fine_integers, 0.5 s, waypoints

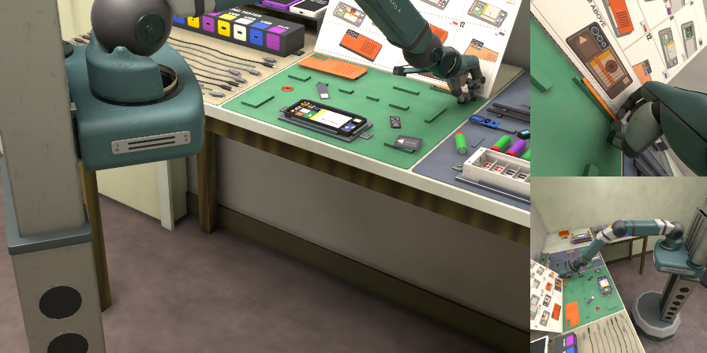R 808 258 5, 40 -5 -91, 79 52 32, 0, tips 18 36 106, 19 56 107, 6 44 70. Base. Camera -100 -1131 767, 26 82 -51, 95 -30 0
80837,25825,486,13601,23843,2243,0,1763,3630,10587,1892,5642,10733,645,4351,7023,0,0,0

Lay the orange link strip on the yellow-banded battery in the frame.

80895,25743,1284,13590,23851,2258,49,1767,3675,10587,1844,5644,10740,641,4352,7012,0,1,-1
